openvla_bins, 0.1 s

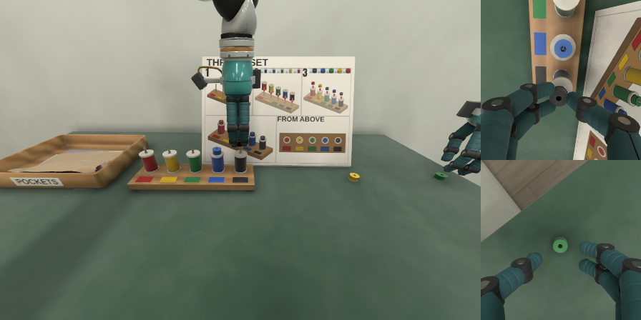R 508 3 382, -1 84 54, -54 45 -71, 41, tips 0 -30 146, 12 28 147, -12 28 147. L -2 -50 358, 2 85 52, 2 -52 85, 11, tips 0 14 146, 12 -15 146, -12 -13 146. Base. Head 3 32. Camera 258, 0 -85 -53

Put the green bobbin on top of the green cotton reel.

129 128 129 128 128 128 84 128 128 128 128 128 128 128 128 128 128 128 128 128 128 128 0 128 128 128 128 128 128 128 128 128 128 128 128 128 128
